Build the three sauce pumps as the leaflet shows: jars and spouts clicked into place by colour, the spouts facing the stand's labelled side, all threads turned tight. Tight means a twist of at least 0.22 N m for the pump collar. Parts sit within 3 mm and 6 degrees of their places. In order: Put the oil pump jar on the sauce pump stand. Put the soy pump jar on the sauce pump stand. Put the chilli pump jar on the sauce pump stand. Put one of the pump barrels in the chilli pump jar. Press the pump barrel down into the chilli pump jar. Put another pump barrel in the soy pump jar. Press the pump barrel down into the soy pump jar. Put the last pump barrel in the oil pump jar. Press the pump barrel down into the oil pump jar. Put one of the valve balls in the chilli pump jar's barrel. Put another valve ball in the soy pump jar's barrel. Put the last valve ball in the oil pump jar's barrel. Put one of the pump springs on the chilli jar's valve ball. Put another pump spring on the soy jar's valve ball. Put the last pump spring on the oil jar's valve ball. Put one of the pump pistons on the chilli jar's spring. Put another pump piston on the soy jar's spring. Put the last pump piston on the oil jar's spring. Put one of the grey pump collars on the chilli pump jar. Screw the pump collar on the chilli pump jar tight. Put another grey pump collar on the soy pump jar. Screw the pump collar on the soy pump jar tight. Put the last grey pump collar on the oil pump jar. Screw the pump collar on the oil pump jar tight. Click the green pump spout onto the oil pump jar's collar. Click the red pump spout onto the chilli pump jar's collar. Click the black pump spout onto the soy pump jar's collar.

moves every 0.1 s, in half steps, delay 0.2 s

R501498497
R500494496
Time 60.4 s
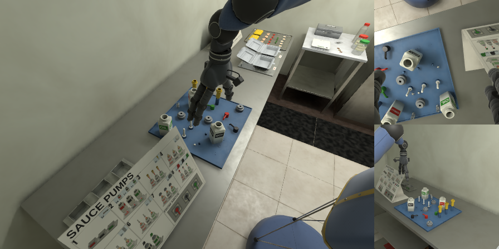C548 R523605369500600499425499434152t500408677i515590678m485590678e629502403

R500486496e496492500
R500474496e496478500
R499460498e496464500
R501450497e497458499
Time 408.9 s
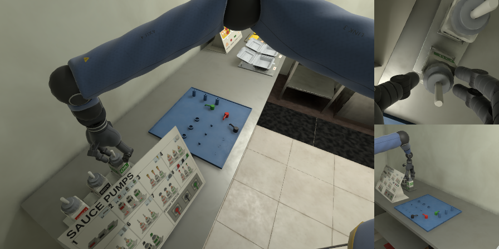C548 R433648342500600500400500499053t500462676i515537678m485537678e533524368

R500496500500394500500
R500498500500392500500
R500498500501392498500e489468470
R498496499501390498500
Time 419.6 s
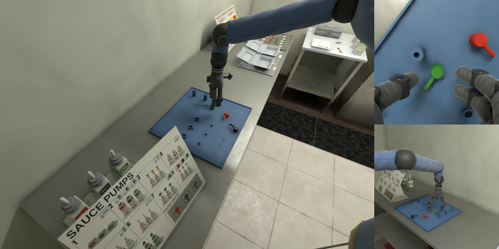C548 R538664449500600497514497401053t500462677i515537678m485537678e636538423

R501540498t500503500i500497500m500497500
R501534496t500504500i500495500m500496500
R501520496t500503501i500496501m500496501
Rt500503500i500496500m500496500
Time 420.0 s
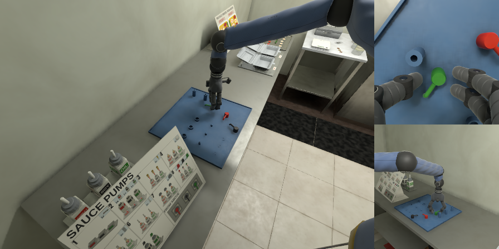C548 R538672449500600496514496401043t500467676i515532678m485532678e633541423

Rt500510497i500492498m500493498
R501496498t500501500i500498500m500498500
Rt500505499i500495499m500495499
Rt500496502i500502501m500501501
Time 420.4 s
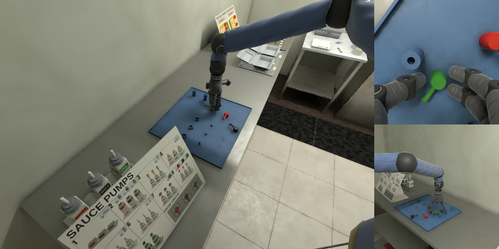C548 R538673449500600497515497401030t500474675i515526677m485527677e634542423

R500496497t500497501
Rt500503501i500496501m500497501
Rt500504500i500495500
Rt500505500i500495500m500495500
Rt500505500i500495500m500495500
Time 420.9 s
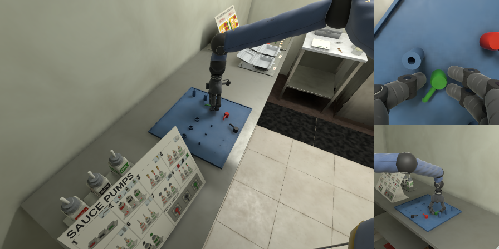C548 R538674449500600497515497401029t500474677i515525678m485525678e634542423

Ri500495500m500495500
Rt500505500i500495500m500495500
Rt500499500i500494500m500495500
Rt500502499i500498499m500498499
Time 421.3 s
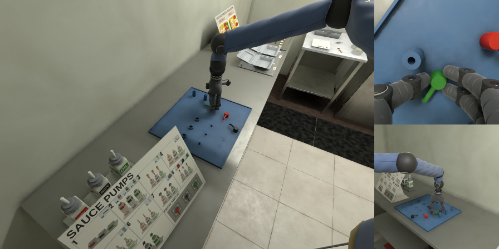C548 R538674449500600497515497401017t500479677i515519678m485519678e634542423

Rt500506498i500496498m500496498
Rt500511496i500495497m500495497
Rt500511496i500494498m500494498
Ri500494498m500493498
